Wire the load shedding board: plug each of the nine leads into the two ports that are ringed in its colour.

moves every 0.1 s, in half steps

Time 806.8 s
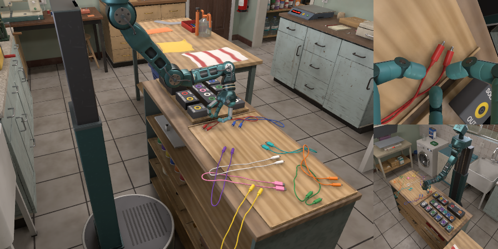C532 R536694561458589483427477565029t500477636i520512637m480511636e485639561

R489516496500504500500
R470542488500510500500
R465554486500510500500
R479544492
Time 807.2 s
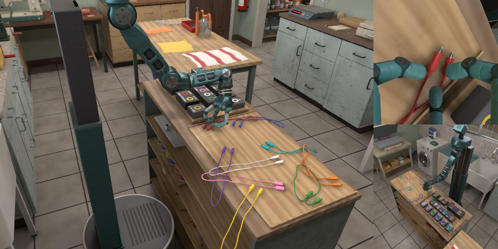C532 R532701559457589486431477568029t500477636i519511637m480511636e481642559

R494530498
R500518500
R499508502
R495502507
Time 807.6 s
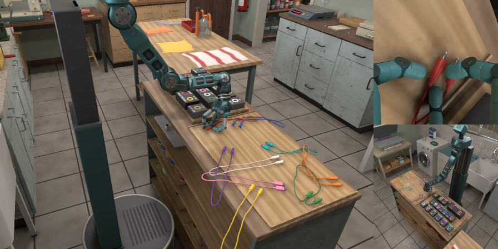C532 R531706559456589486431477569029t500477636i519511637m480511636e481642559

R493502506
R495506502
R497506501
hold
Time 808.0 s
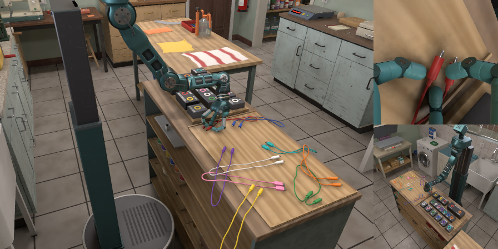C532 R530706560457589486431478569028t500478636i519511637m481511636e480642560

Rm500500501
Rt500500501
hold
hold
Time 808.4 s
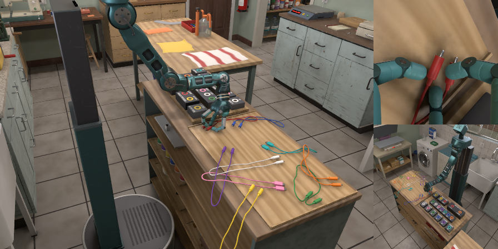C532 R530706560457589486431478569028t500478636i519511637m481511636e480642560

hold
hold
hold
R501502498500494500500m499500502
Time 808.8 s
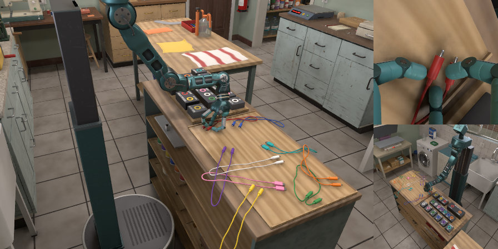C532 R530706560457589486431478568027t500478636i519511637m481511636e480642560

R501498496500490500500
R501498498499492502500
hold
R500502500
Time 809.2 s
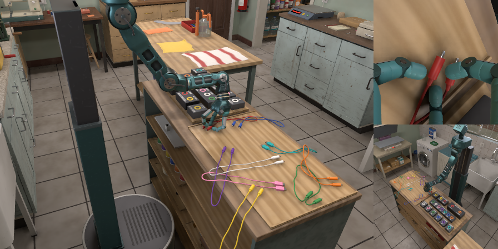C532 R530706559457589484427477565028t500478637i519511637m481511637e480643560

Rm499500500
Rt500505500i495497500m505497500
hold
Rt500505500m505497500
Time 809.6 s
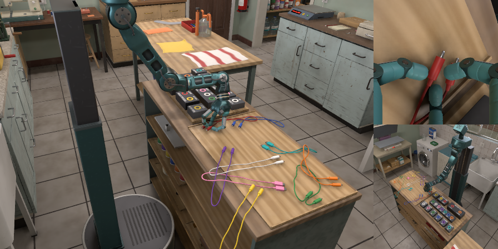C532 R530706559457589484427477565021t500481637i516509637m484509637e480643560

Rt500504500i495497500m505497500
Rt500504500i495497500m505497500
Rt500504500m505497500
Rt500500499i498499499m502499499
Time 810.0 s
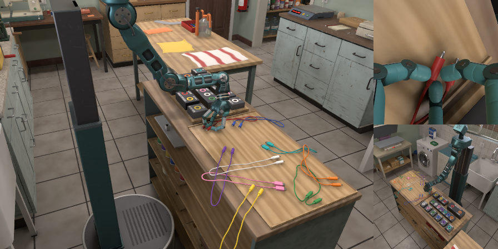C532 R530706559457589484427477565013t500484638i513508638m489507638e480643560

Rt500504497i494497496m505497496
Rt500506496i492496495m507496495
Rt500506497i494496496m505497496
R500498500m505497496
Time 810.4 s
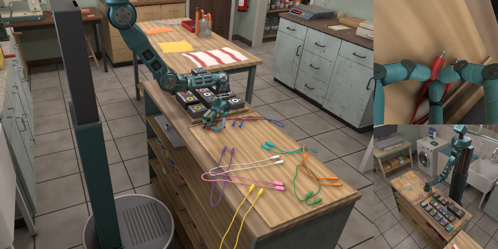C532 R530706559457589483427477565010t500484638i511506635m490506637e480643560

R500496500i495497498
R500492500t500505497i498499500m504497497
R500486500i500500501m504498497
R500480500t500504497
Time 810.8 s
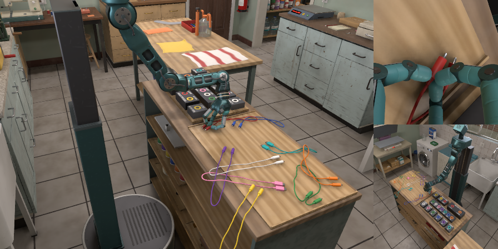C532 R530704559457589484427477565006t500485637i507504634m490506637e479643560

R500476500
R500470500t500502499i498499499m504498497
R500466500
R500472500t500501500
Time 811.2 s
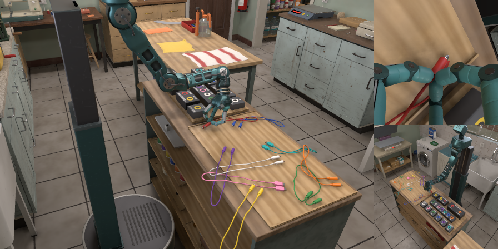C532 R530698559458589484427477565004t500487636i507504634m491505636e479643559

R500486500t500502500i500500501m503498499
hold
Rt500502499
Rt500502499m503498498
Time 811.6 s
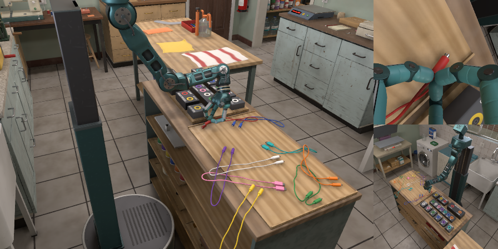C532 R530696559457589484427477565003t500488636i507504635m491505637e479643559

hold
R492488503496496499500t500505497i496498498m507496495
R478468513491488496500t500508495i492496495m511494492
R455458528486482486500t500509494i491495493m513493490
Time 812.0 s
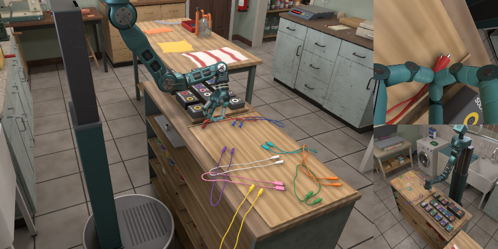C532 R528693560459589479424480562002t500488636i506503634m492505637e477644560

R427462545484478470500t500510493i490494492m514492489
R415468553491480458500t500511492i489494491m516491487
R423472556503486452500t500512491i488493489m517490485
R435472558515492450500t500513490i487492488m518489484
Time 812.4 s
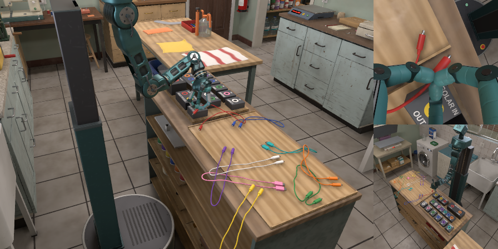C532 R513686571490595470415508552001t500489636i505503634m491505637e455652558

R443472564523494451500
R452470569528494455500
R456470575532494457500
R458470580535496458500
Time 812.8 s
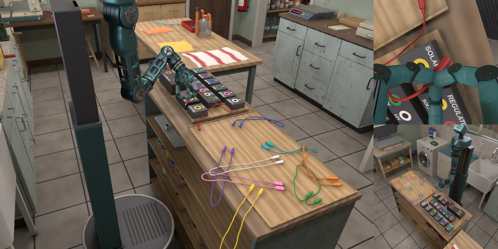C532 R503679587527596490419528552001t500489637i505503634m491505637e441654550

R463470580539496461500
R470472583542496465500
R480474586545498468500
R491478591545500472500
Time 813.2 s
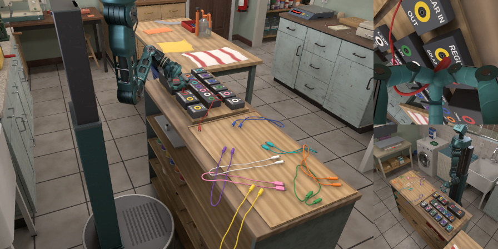C532 R497672606552583518427533559001t500489637i505503634m491505637e439654546

R499484598544500474500t500512492i489493491m517490486
R503500587536498479500t500509493i491495493m514492489
R502522556520498488500
R501528526t500511492i489494492m516491487
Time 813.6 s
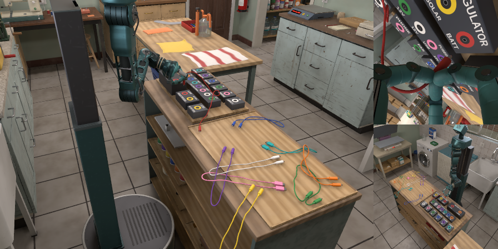C532 R498672624564568537431529567001t500490637i505503634m491505637e439654551

R502516507501500498500t500510492i490494492m515491488
Rt500510493i491495493
hold
hold
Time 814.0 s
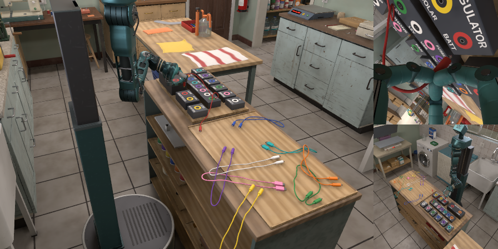C532 R498674624564567537431529567001t500490637i505503634m491505638e439654551

hold
R497528501489500502500
R497552501479500505500
R500542504
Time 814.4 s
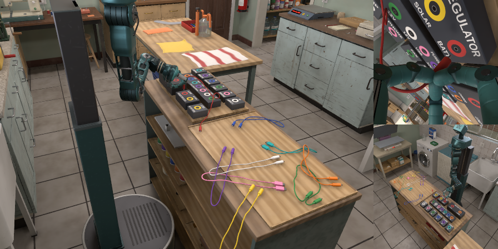C532 R497680624563571532431533564001t500490637i505503634m491505638e439654553

R503518508495500502500
R505508508
R506506507
R504508506
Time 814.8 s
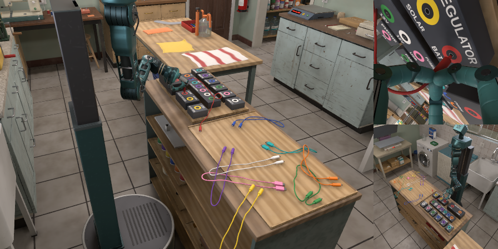C532 R499683626563572530431534564001t500490637i505503634m491505638e440654555

R503506508
R502508505
R500510500
R497514497
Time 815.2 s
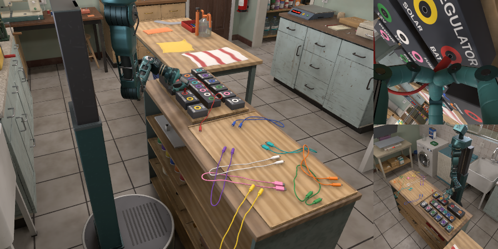C532 R499685627563572530431534564001t500490637i505503634m491505638e440654556

R497518497t500511491i489494491m517490486
R499524497t500513490i488493489m518490484
R501528498t500514489i486492488m519489483
hold
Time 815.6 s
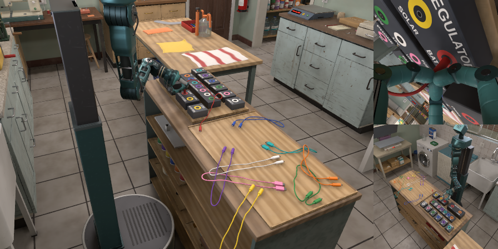C532 R499687627563571531431534564001t500489637i505503634m491505638e440654555

R500518500
hold
R500516500
R500508500
R500498500
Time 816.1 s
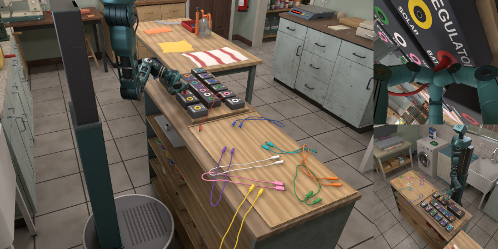C532 R499686627563571531431534564001t500490637i505503634m491505638e440654555

R500496500
Rt500512491i488493490m518490485
Rt500510492i490494492m515491488
Rt500512491i489494491m517490486
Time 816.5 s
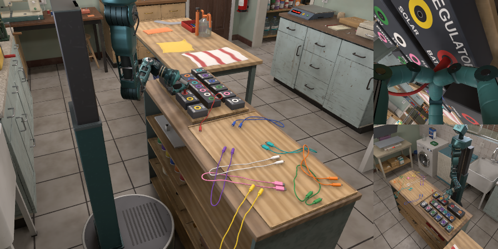C532 R499686627562572530431534564001t500490637i505503635m491505638e440654555

Ri488493490m517490485
Rt500507493i494496493m511493489
R500496500t500497497i504503499m500500495
R500494500t500491499i512507501m492505498
R500492500t500489500i512507502m490506499
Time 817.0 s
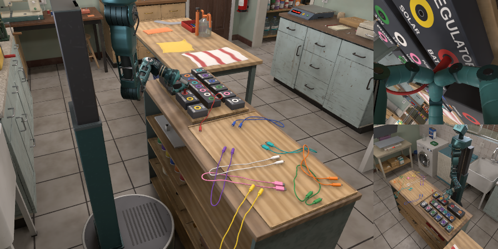C532 R499686627563572530431534564005t500487635i508504634m491505635e440654555

R498494499
R498492499t500497500m496503501
R498488499
R496482499
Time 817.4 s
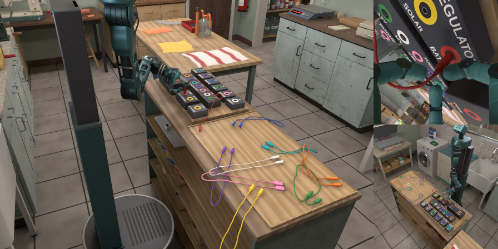C532 R498684627563572530431534564024t500479636i517510636m482510636e440654555

R490470494
R484454492
R478440489
R476436489
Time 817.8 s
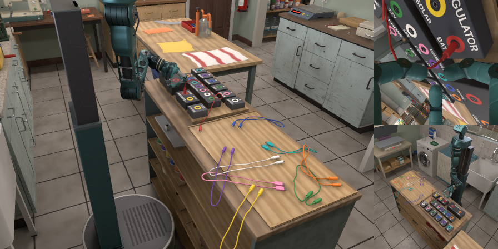C532 R495674625562572530430534564024t500479636i517510636m482510636e440654555

R484458492
hold
hold
R502500501
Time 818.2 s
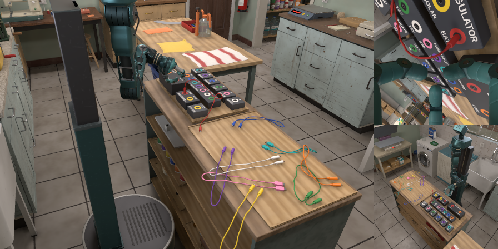C532 R493669624562572530430534564024t500479636i517510636m482510636e439654555

R501494498501500498500t500498500i502501500m499501500
R504472489506502496500
R509454476510506495500
R522464442501514496500
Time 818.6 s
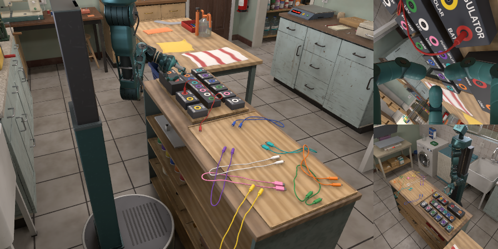C532 R494663622565569532433533566027t500478636i519511636m481511636e439654554

R536484413488520498500
R543496401483526500500
R546500398480530503500
R545504400479532505500
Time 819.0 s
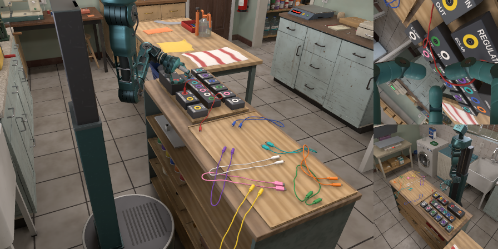C532 R503661600568572512445540573028t500478636i519511636m481511636e439654549

R543508401480534507500
R540526406477536515500
R540546413475536520500
R536568428477532527500
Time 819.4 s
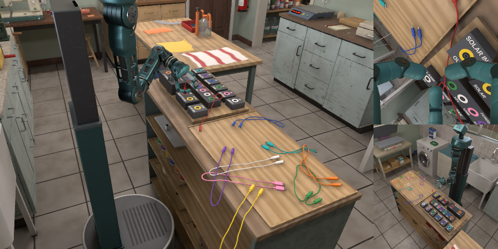C532 R512667579560578483460548578028t500478636i519511636m481511636e440654549

R531586441478530534500
R527596452481528538500
R523596457487528538500
R518580464492524531500
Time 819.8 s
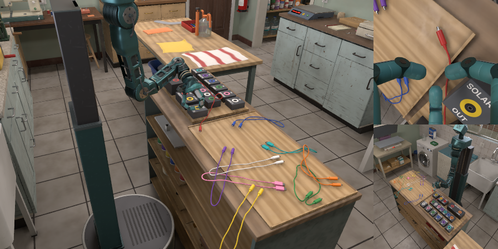C532 R517687566530587461464548580028t500478636i519511636m481511636e448653556

R515558473498520523500
R508530486500512511500
R501510496
hold
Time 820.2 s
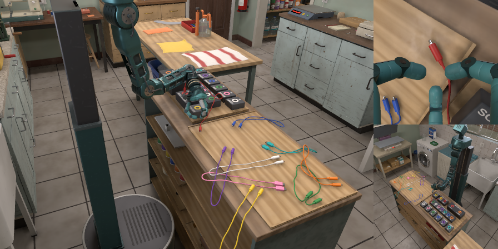C532 R519695563517589458467545583028t500478636i519511636m481511636e453652558

hold
R505522482500496500500
R511546466500494500500
R509546471500496500500
